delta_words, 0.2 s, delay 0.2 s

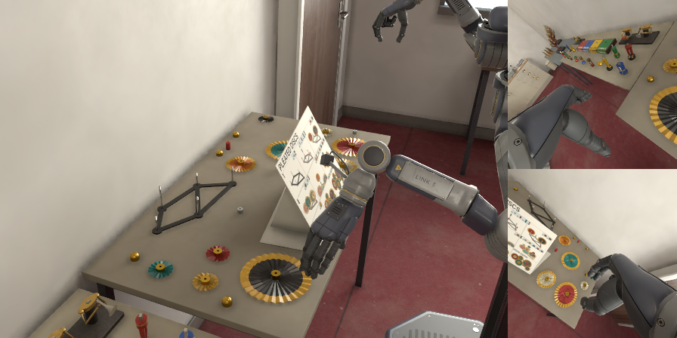R 447 472 1670, 0 100 1, -96 0 26, 43, tips 15 17 125, 24 75 126, 6 75 125, -10 40 66, -21 39 60. L 152 714 854, 0 100 0, 75 0 66, 96, tips 15 12 123, 21 -106 124, 4 -106 125, -13 -107 122, -28 -104 102. Base. Camera 1735, 0 50 86, 100 0 0

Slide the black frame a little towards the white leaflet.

R left 28 up 2 near 97 ccw 2 close 5t499503500i500499499m500499499r499500500l500500499 L right 0
